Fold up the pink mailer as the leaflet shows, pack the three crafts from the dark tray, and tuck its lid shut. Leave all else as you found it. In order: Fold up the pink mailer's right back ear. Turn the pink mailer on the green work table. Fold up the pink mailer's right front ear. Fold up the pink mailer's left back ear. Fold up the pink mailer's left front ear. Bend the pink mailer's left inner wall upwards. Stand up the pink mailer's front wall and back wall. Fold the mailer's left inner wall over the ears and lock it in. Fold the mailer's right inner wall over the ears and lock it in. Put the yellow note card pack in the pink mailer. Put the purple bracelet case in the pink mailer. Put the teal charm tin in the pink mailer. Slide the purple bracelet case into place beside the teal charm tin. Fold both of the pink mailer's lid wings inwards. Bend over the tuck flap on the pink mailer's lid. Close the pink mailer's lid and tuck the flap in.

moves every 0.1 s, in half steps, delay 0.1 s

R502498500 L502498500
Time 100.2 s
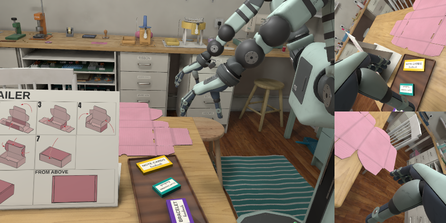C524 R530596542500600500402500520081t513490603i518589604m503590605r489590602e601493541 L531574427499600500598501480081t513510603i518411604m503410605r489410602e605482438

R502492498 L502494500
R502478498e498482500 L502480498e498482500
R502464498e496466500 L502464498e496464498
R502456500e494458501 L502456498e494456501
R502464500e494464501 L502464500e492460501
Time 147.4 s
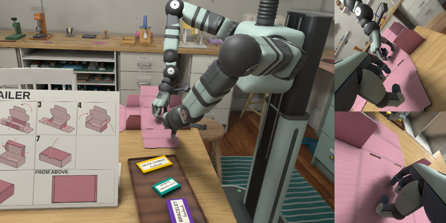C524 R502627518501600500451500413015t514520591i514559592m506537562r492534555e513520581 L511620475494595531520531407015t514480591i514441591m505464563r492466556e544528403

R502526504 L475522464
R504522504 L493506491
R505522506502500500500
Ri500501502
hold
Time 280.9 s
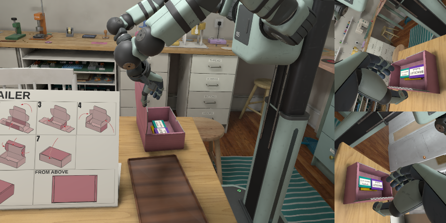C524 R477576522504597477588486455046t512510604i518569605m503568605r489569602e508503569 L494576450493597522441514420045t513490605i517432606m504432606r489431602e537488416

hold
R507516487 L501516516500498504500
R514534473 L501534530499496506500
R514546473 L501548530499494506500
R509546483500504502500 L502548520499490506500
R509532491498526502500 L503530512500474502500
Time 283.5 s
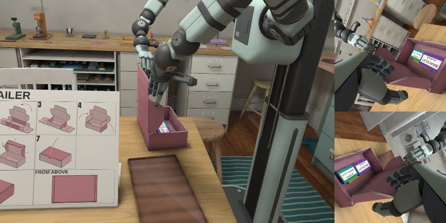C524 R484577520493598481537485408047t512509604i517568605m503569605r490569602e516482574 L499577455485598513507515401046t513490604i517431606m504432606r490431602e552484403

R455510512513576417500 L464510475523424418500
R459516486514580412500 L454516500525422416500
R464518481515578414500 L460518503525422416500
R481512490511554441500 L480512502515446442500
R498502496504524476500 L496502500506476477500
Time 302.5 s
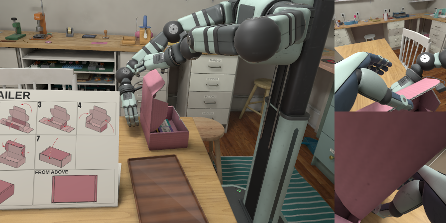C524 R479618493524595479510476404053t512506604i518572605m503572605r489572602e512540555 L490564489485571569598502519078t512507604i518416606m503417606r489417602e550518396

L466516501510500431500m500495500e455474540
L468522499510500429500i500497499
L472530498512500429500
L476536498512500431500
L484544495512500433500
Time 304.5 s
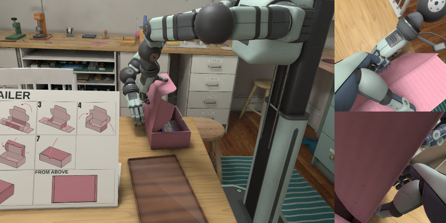C524 R484618494525595480514476404053t512506604i518572605m503572605r489572602e510535556 L497583493553562557573432505081t513512602i518413605m503410606r489410602e531514416

L551522528458548548500t499497501
L548526526454540552500
L546532524455534556500t498496501e462484598
L542536518467518555500
L537538513482506548500
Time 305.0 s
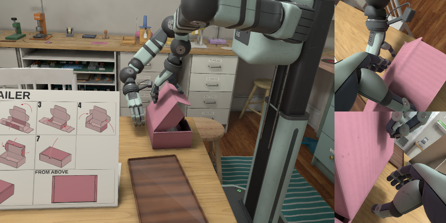C524 R484618494525595480514476404053t512506604i518572605m503572605r489572602e510535556 L509591498529595508595471492081t513513602i518412605m503410606r489410602e523506433

L523526506492500529500t498495501
hold
L502502500500498502500t500496501
hold
Lt501497500
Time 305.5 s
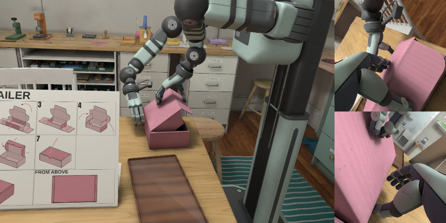C524 R484618494525595480514476404053t512506604i518572605m503572605r489572602e510535556 L512596499512599502599488492081t512509603i518412605m503410606r489410602e520507446

L502500500
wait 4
Lt501499500i500498499
hold
hold
hold
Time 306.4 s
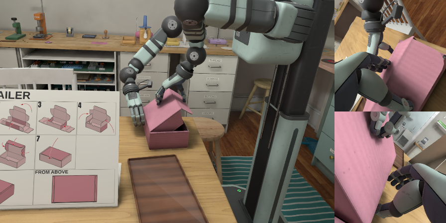C524 R484618494525595480514476404053t512506604i518572605m503572605r489572602e510535556 L512596499512599502599488492081t513507603i518413605m503410606r489410602e520508446

Li500497499
hold
Li500497499
Li500499500
Li500501500
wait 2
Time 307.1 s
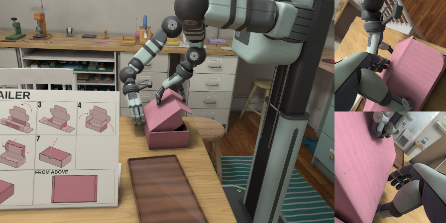C524 R484618494525595480514476404053t512506604i518572605m503572605r489572602e510535556 L512596499512599502599488492081t513507603i518410604m503410606r489410602e520508446

hold
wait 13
Le501474514
Le505442532
Le508432545
Le513434551
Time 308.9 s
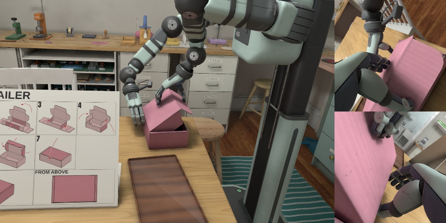C524 R484618494525595480514476404053t512506604i518572605m503572605r489572602e510535556 L512596499512599502599488492081t513507603i518411604m503410606r489410602e520502449

L504500500e517436557
Le521442560
Le526448566
R504498500500502500500 L502504496512496503500e515472529
R508498501500504500500 L499512492529490506500
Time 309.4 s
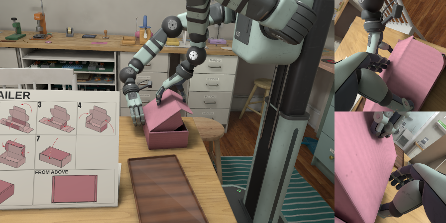C524 R484618494525595480514476404053t512506604i518572605m503572605r489572602e511535556 L512596499512599502599488492081t514507603i518411604m503410606r489410602e525485465

R510500501500504500500 L499514488537486515500
R512500499500504500500 L499512484538484527500
Rt502501500 L501506488533486533500
L503502492525490536500e487544511
Rt504501500 L503502492521492536500e501522600
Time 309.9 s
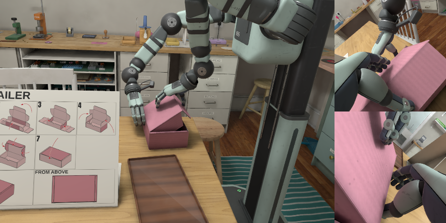C524 R485618494524595479511476404053t510506604i518572605m503572605r489572602e510532556 L511598497494595531600506502081t515508603i518411604m503410606r489410602e521493455

L501500490521492538500t498498501e514528655
Rt504501501 L497496490526494546500e511566626
R506498501t504501501i500500501 L500498496529500552500t497497501e499604552
L502500496523502552500t497495501e487610485
L501500494512502547500t496494501e487596463
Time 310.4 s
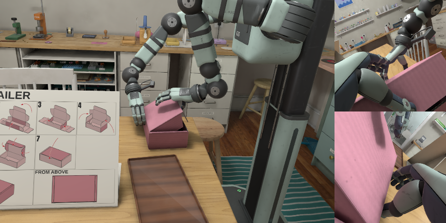C524 R485618495524595478511475404053t511506605i517572605m503572605r489572602e510532556 L510597495460577549591540511081t515511602i518411604m503410606r489410602e522507479

Rt503501500i501501500 L502502498505502532500
Rt502506500i500498500m500498500
Rt502513499i500494499m500496499 Lt496497500
Rt502516498i500492499m500496499 Lt496497500
Rt502509499i501494499m500498500 L500500502
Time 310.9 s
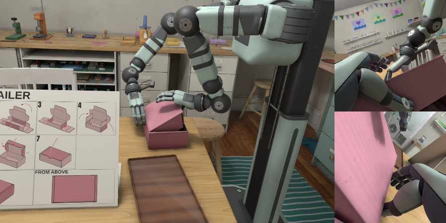C524 R485618495524595479511476404047t511511605i517571606m503570605r489572602e509532556 L510597494445564554580558513081t513508603i518411604m503410606r489410602e520520474

Rt501501500i501498500m500501500 Lt496498500
Rt501495501i501501501
R506500499500500500500t501493501i501502501m500502501
Rt501493501i501502500
Rm500501500
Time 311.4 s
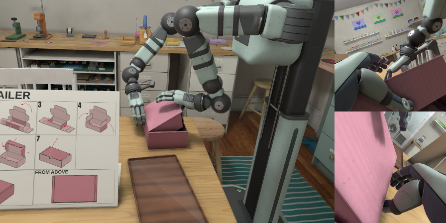C524 R485618495524595478510476404040t512516604i517568606m503569605r489572602e509532556 L510597494445564554580558513081t513508603i518411604m503410606r489410602e520520474

Rt501496500i501502500m500501500
Rt501496500i501503500
hold
Lt496498500
Rt501497500m500501500
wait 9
Lt496498500
hold
hold
hold
hold
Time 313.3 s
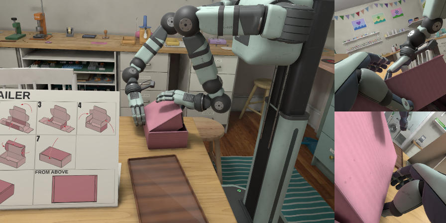C524 R485618495524595479510476404050t511509604i517570605m503572605r489572602e509532556 L510597494445564554580558513081t513507603i518411604m503410606r489410602e520520474

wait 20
Lt497498500
hold
hold
hold
hold
hold
hold
hold
hold
hold
hold
hold
hold
hold
hold
hold
hold
hold
Lt498499500
hold
hold
hold
hold
hold
hold
hold
hold
hold
hold
hold
hold
hold
Lt497499500
hold
hold
L502516502500504502500e502520500
L506530501500506502500e501532492
L510534501e503542488
L514528501500502498500e500532482
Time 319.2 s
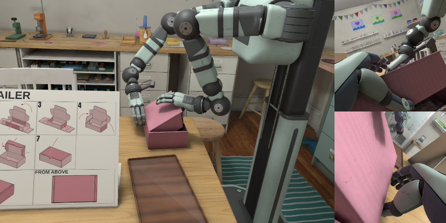C524 R485618495524595479510476404050t511509604i517570605m503572605r489572602e510532556 L510600495446563555580559512081t513507603i518411604m503410606r489410602e521523474

L508520501501500486500e499510490
R504498500 L498514500504500476500e498482504
L490512499507500467500e500468518
L492512501507502463500t499499500e503468532
Rt501499500 L500506502504500478500e502482522
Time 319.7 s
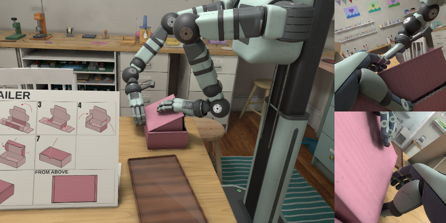C524 R485618495524595479510476404050t511508605i517570605m503572605r489572602e510532556 L511606494457570557588545513081t511507603i518411604m503410606r489410602e520524472

L510498503t501499501
L518498504498500496500e499498490
Ri500501500 L518496504493502495500e497494490
L512496503t501497500r500504501e500492498
Rt500499500i500501500 Le501496506
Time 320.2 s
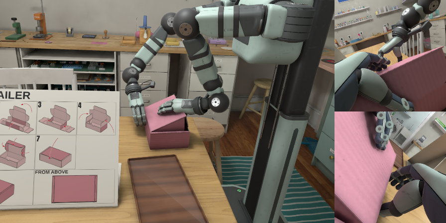C524 R486618495524595479511476404051t512508605i518571605m503572605r489572602e510532556 L513606495465575557593534512081t513509603i518411604m503410605r490407601e520521472

L504500502500500498500t500498500r500505501
hold
Lm500501500r499506502
Lr499507502
Lm500502500
Lr500508502
hold
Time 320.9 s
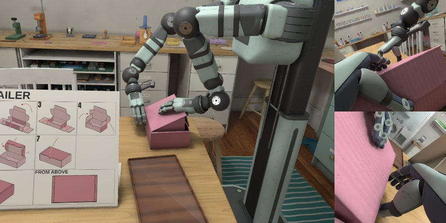C524 R486618495524595479511476404052t512507605i518572605m503572605r489572602e510532556 L514606495466576556594533512081t514508603i518411604m503410605r490408601e520520472

Lt499498501m500501500r500508503
Lr499508503
Lr499508503
Lr499509502
Lt499497500m500499500
hold
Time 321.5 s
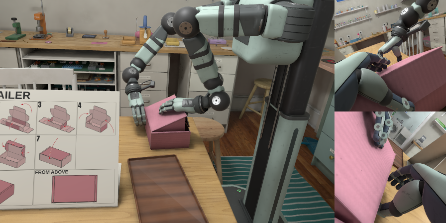C524 R486618495524595479511476404052t512507605i518572605m503572605r489572602e510532556 L514606495466576556593534512081t513509603i518411604m503411605r489410602e520520472

hold
hold
Lt498498500
hold
hold
hold
hold
hold
hold
Lr500508502
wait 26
Lr499509503
hold
hold
hold
Lr500509502
hold
hold
hold
R508498501500502500500 L502496502501500494500r499508501
R512498501 L500492500503500488500e507476530
R510498501
